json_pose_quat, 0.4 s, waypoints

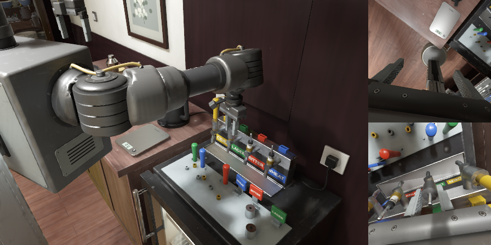R 624 -315 171, 0 0 -100, 50 86 0, 32. L 384 186 560, 0 0 -100, 0 -100 0, 110. Base. Camera -229 -616 766, 72 45 -53, 50 -86 -4
{"right": {"position": [0.624, -0.315, 0.171], "rotation": [0.002, -0.260, -0.965, 0.001], "gripper": 0.032}, "left": {"position": [0.384, 0.186, 0.560], "rotation": [0.000, -1.000, 0.000, 0.000], "gripper": 0.110}, "base": [0.000, 0.000, 0.000]}

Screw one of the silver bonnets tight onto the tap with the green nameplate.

{"right": {"rotation": [0.002, -0.259, -0.966, 0.001], "gripper": 0.042}, "left": {"position": [0.384, 0.186, 0.559]}}
